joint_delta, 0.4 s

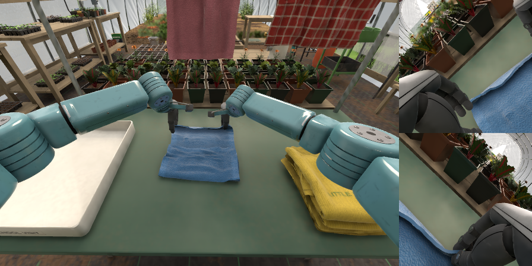R joints 94 10 -86 48 50 -53 50, 764 -104 26, 11 0 -99, 99 0 11, 0, tips 15 36 125, 21 50 125, 4 48 124. L joints 98 18 -84 70 53 -69 56, 704 96 67, 1 0 -100, -100 0 -1, 30, tips 15 -24 124, 21 -69 125, 4 -70 125. Torso joints 189. Base. Head 0 40. Camera 206 0 451, 77 0 -64, 0 -100 0

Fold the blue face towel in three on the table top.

R500501500501500500501500t504535483i497477488m501492495 L502432500339509574428501t500500500i500500500m500500500
